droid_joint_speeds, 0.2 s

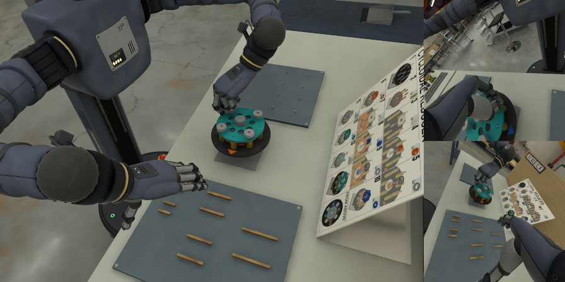R joints 113 65 -101 79 128 -80 -56, 538 -358 193, 0 0 -100, 34 94 0, 96, tips 15 -26 115, 21 119 115, 4 121 117, -12 121 113, -28 117 92. L joints 93 23 -88 83 127 -79 -68, 476 2 112, -1 0 -100, 58 81 -1, 0, tips 27 -45 120, 24 -55 123, 6 -59 124, -10 -43 56, -22 -42 51. Torso joints 638. Base. Camera 830 -570 707, -41 55 -73, 85 51 -9

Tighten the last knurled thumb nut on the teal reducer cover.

[0.01, 0.01, 0.00, 0.03, -0.01, 0.00, 0.02, 0.00, 0.000, 0.000, 0.000, 0.000, 0.000, 0.000, 0.000, 0.000, 0.000, 0.000, 0.000, 0.000, 0.000, 0.000, 0.000, -0.02, 0.05, 0.01, 0.09, 0.00, 0.02, 0.01, 1.00, 0.000, 0.000, 0.000, -0.002, 0.005, -0.001, 0.000, 0.000, 0.000, 0.000, 0.000, 0.000, 0.000, 0.000, 0.000, 0.000, 0.000, 0.000, 0.00]
